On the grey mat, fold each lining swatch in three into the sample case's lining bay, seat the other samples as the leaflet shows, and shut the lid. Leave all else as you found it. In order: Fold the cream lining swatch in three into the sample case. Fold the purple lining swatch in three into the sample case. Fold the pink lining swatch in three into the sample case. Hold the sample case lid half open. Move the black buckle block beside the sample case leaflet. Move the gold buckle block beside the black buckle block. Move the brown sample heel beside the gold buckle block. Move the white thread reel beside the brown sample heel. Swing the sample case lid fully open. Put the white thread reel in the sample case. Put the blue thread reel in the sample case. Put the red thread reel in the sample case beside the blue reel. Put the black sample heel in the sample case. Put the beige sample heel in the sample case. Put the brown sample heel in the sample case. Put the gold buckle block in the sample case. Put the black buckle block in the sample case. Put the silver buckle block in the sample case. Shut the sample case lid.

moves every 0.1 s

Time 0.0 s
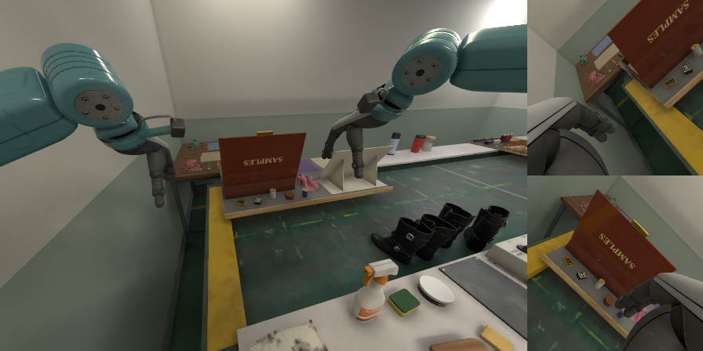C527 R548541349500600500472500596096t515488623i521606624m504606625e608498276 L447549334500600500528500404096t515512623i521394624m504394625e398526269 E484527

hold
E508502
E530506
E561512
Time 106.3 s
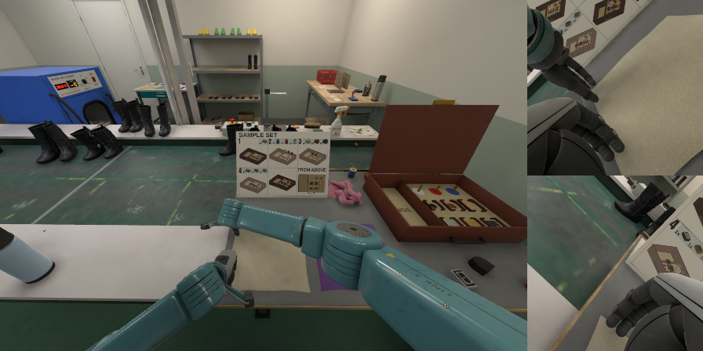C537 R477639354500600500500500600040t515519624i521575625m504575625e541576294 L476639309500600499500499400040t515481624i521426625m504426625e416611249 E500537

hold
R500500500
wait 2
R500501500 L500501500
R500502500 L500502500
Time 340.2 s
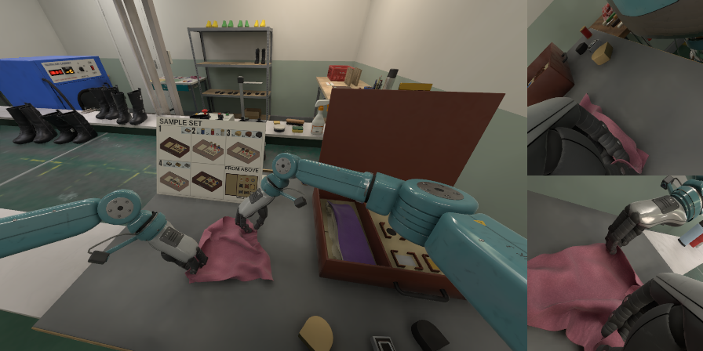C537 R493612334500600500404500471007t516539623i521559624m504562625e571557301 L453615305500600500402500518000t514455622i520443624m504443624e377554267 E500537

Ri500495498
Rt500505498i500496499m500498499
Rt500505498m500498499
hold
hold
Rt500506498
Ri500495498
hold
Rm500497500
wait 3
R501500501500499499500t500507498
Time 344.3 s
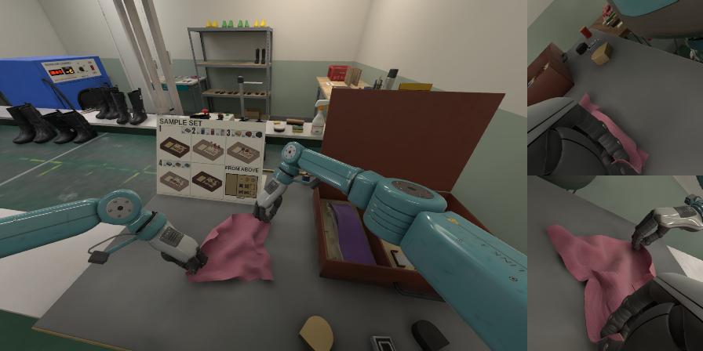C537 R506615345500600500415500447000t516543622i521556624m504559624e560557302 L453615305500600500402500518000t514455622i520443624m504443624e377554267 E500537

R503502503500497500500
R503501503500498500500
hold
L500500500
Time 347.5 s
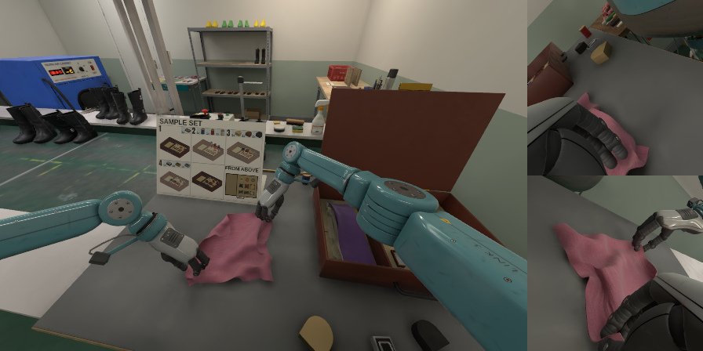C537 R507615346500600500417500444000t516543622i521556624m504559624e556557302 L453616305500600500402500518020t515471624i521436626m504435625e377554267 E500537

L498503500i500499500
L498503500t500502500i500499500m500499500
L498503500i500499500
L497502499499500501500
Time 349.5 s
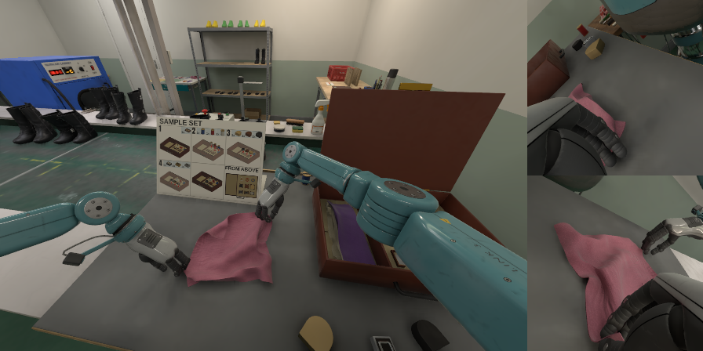C537 R507615346500600500417500444000t516543622i521556624m504559624e556557302 L440617305500600500401500517026t515473624i521433626m504432626e373553259 E500537

L504484507500498500500t500502500i500498500m500499500e500492503
L505480509500498500500
L506479510500498500500t500502500i500498500m500498500
R500501500 L507480510500498500500
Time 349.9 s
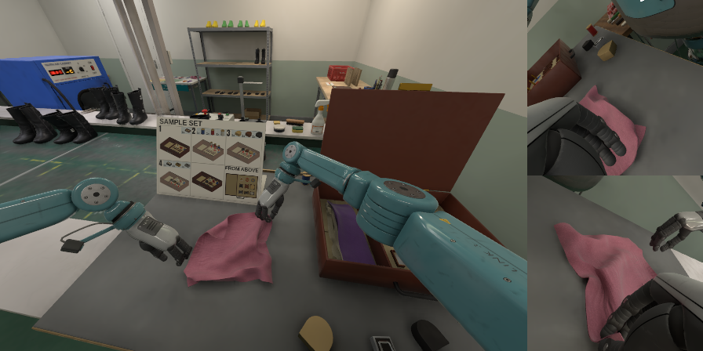C537 R507615346500600500417500444000t516543622i521556624m504559624e556557302 L442609309500600500401500514029t515475624i521431626m504431626e374550262 E500537

L507483511500498500500t500502500i500498500m500498500
L507486511500498500500
L508491511500496500500t500502500i500498500m500498500
L508495511500494500500
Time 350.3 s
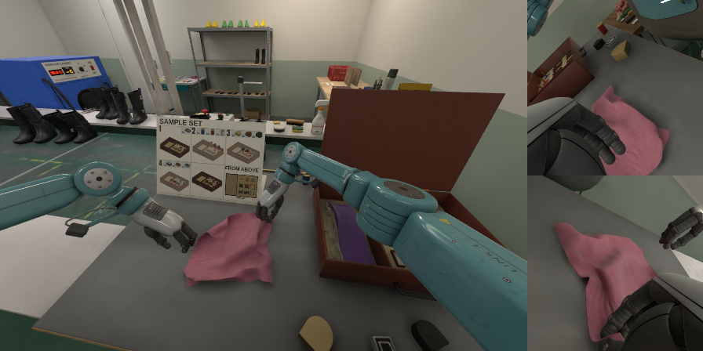C537 R507616346500600500417500444000t516543622i521556624m504559624e556557302 L445603313500600500400500509033t515477624i521429626m504429626e376549265 E500537

L510497511500493500500t500502500
L511497512500492500500i500499500m500499500
L512498512500493500500
L512498512500493500500t500501500i500499500m500499500
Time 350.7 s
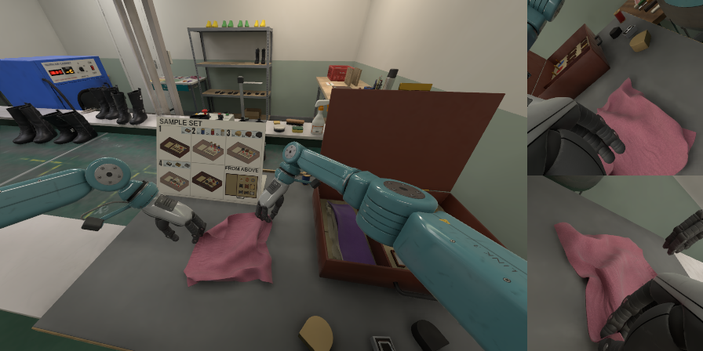C537 R507616346500600500417500444000t516543622i521556624m504559624e556557302 L450601318500600500400500499036t515479624i521428626m504427626e378549269 E500537

L512498511500493500500
L513498511501494500500t500501500i500499500
L513499511501494500500
L513499512500494500500m500499500
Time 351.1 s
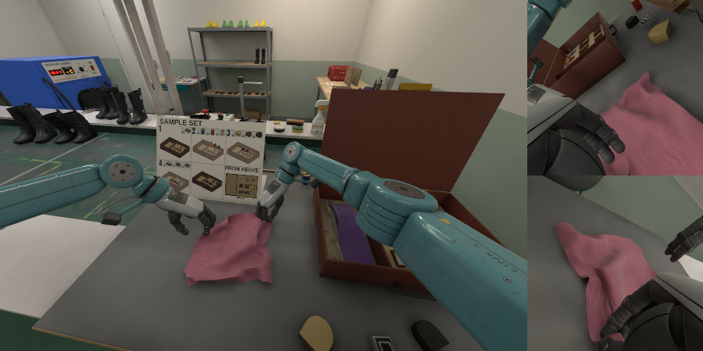C537 R507616346500600500417500444000t516543622i521556624m504559624e556557302 L456601323500600500401500489038t515479624i521427626m504427626e381549273 E500537

L513499511500495500500e508496511
L512499510500495500500t501501500i500499500
L511499510500495500500
L511500509500496500500
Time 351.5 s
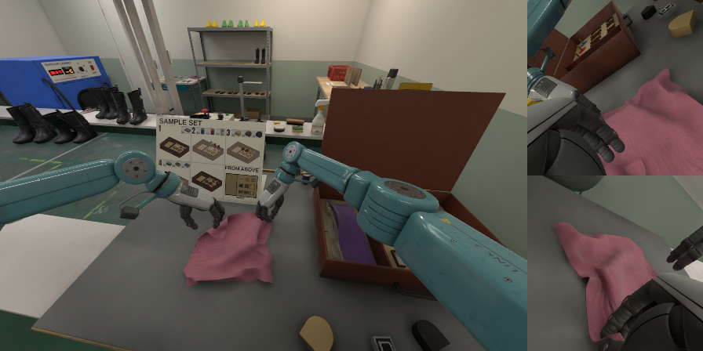C537 R507615346500600500417500444000t516543622i521556624m504559624e557557302 L461600328500600499402499481039t515480624i521426626m504426626e385548278 E500537

L507500506
hold
L500500500
hold
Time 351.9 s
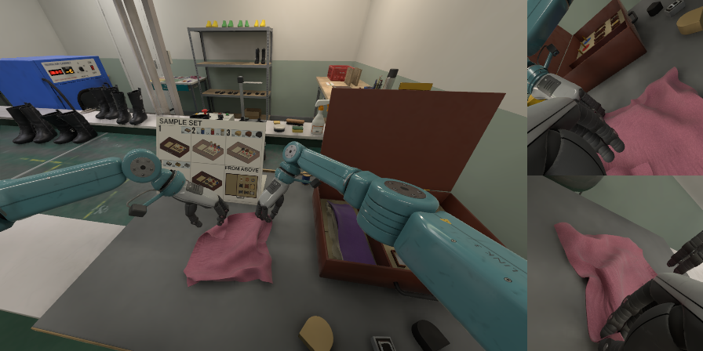C537 R507615346500600500417500444000t516543622i521556624m504559624e557557302 L463600329500600499402500480040t515480624i521426626m504426626e386548279 E500537

Lt500501500i500499500m500499500
L502500502500501501500
L505501505500503502500t500502500m500499500
L507501507500504503500t500502500i500498500m500498500
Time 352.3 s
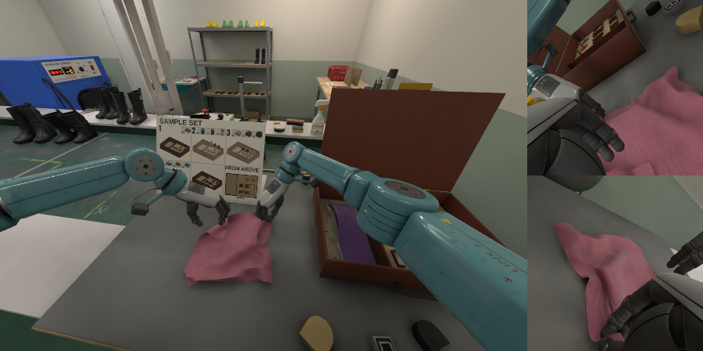C537 R507615346500600500417500444000t516543622i521556624m504559624e557557302 L464600330498600500402498482041t515481624i521425626m504425626e388548281 E500537

L508501507500504503500i500499500
L508502507500504504500t500503500i500497500m500497500
L508503507500505504500t500501500i500499500m500499500
L508503507500506504500t500503500i500497500m500497500
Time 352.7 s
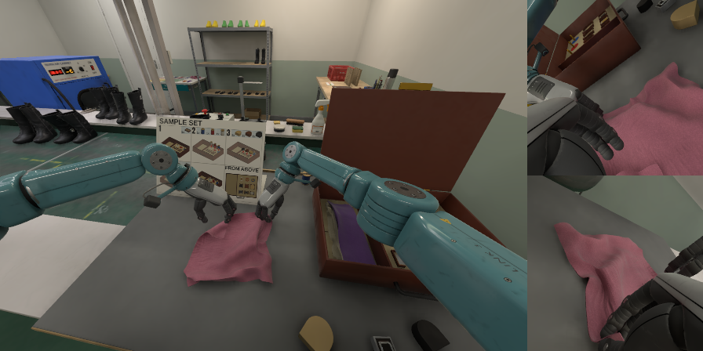C537 R507615346500600500417500444000t516543622i521556624m504559624e557557302 L467601333493600500401493488046t515484624i521423626m504422626e393548286 E500537

L508504507500506505500t500501500i500499500m501499500
L508504507500506505500t500504500i500496500m501496500
L507505507500506505500t500502500i500499500m500499500
L506505507500506505500t500505500i500496500m500496500
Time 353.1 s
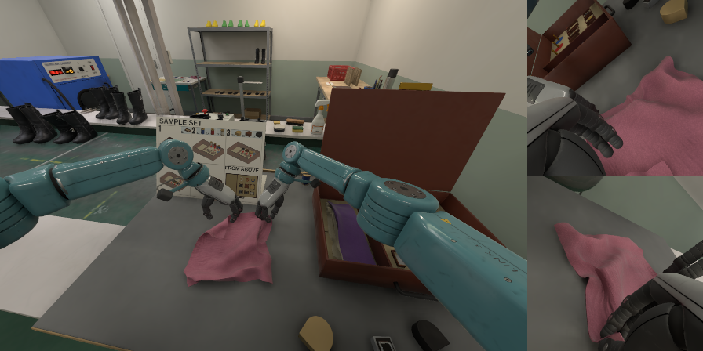C537 R507615346500600500417500444000t516543622i521556624m504559624e557557302 L470603336486599500401486497052t515486624i521420626m504420626e400548291 E500537

L505506506500506505500t500502500i500499500m500499500
L503507505500505504500t500504500i500496500m500496500
L502508505500503503500
L501512505
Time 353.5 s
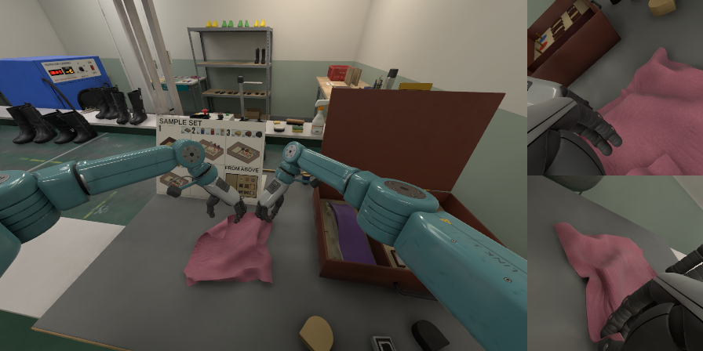C537 R507615346500600500417500444000t516543622i521556624m504559624e557557302 L471606339480598501402480505059t515490624i521416626m504416626e406548294 E500537

L500515504
L500516503
L501515503
L501513503
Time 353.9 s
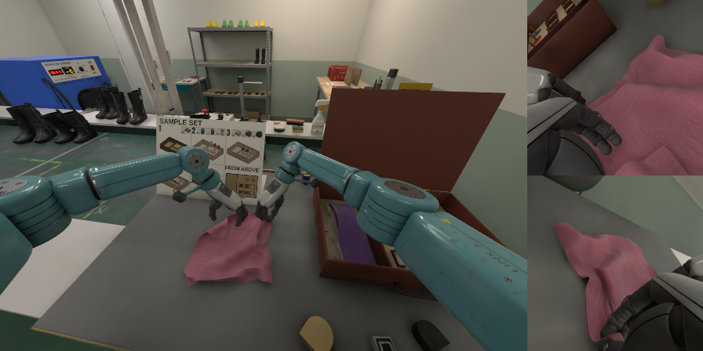C537 R507615346500600500417500444000t516543622i521556624m504559624e557557302 L471612340479598501402479505060t515491624i521416626m504415626e408552295 E500537

L500510502e502502500
L498506501e500499500
L496502501
L492500501
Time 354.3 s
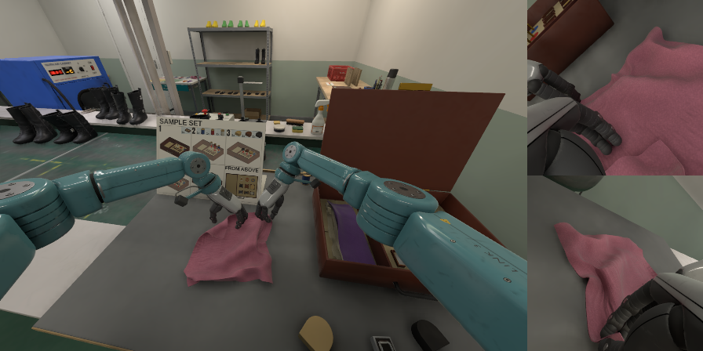C537 R507616346500600500417500444000t516543622i521556624m504559624e556557302 L470616341479598501402479505060t515491624i521416626m504415626e408552295 E500537

L489500502
L485500502
L482500502
L480500503
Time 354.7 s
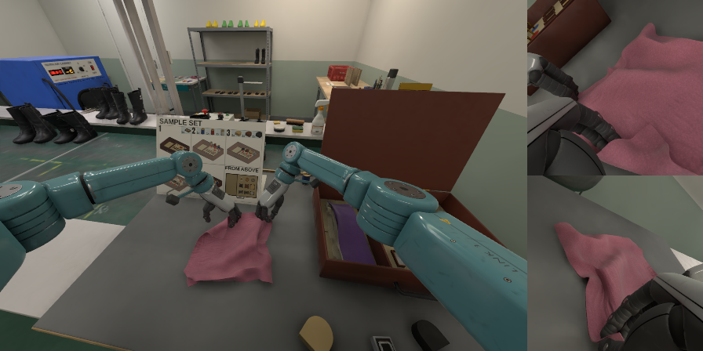C537 R507615346500600500417500444000t516543622i521556624m504559624e556557302 L464615342480598501402480505060t515491624i521416626m504415626e405553293 E500537

L480501503
L481501503
L481500503
L481500503
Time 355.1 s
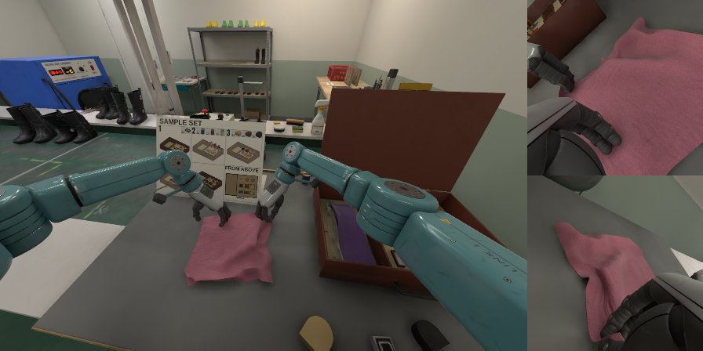C537 R507615346500600500417500444000t516543622i521556624m504559624e556557302 L456616343480598501402480505060t515491624i521416626m504415626e401553291 E500537

L482500503
L482500503
L481500504
L481500504e495496497
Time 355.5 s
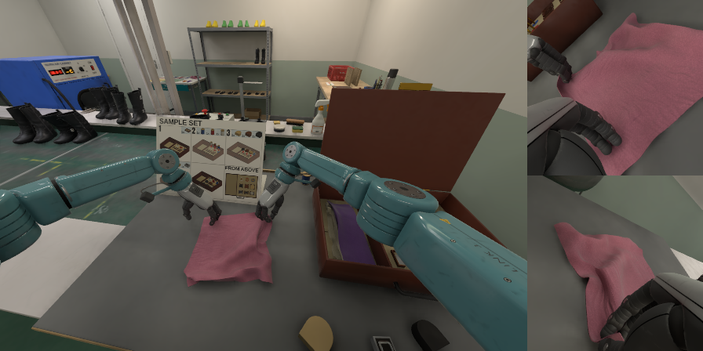C537 R507615346500600500417500444000t516543622i521556624m504559624e556557302 L448616345480598501402480505060t515491624i521416626m504415626e398553289 E500537

L482500504
L482499505
L484500504
L486500503
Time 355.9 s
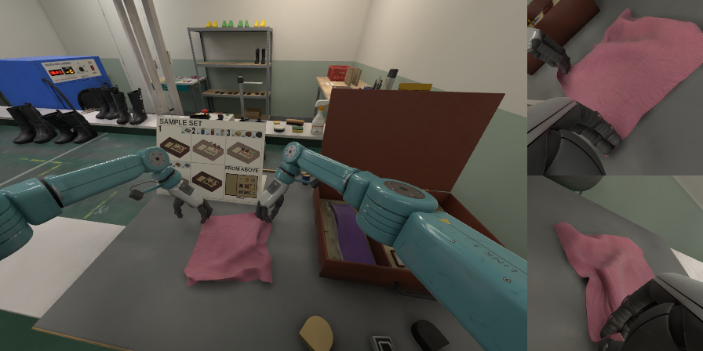C537 R507616346500600500417500444000t516543622i521556624m504559624e556557302 L440616347480598501402480505060t515491624i521416626m504415626e396553288 E500537

L488500502
L491500502
L493499502
L494495501
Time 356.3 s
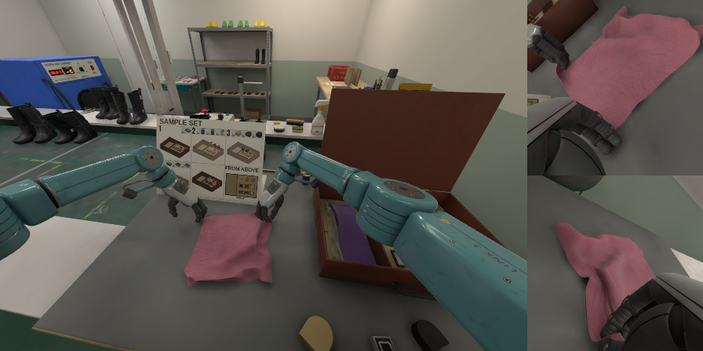C537 R507616346500600500417500444000t516543622i521556624m504559624e556557302 L436616347480598501402480505060t515491624i521416626m504415626e396553287 E500537

L495491500
L496489499
L497488500
L498488500
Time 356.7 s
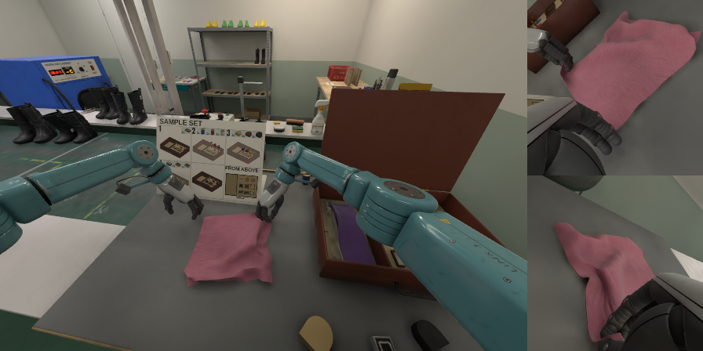C537 R507616346500600500417500444000t516543622i521556624m504559624e556557302 L434611347480598501402479505060t515491624i521416626m504415626e394551287 E500537

L498488499
L499492500
hold
L500501500500501500500
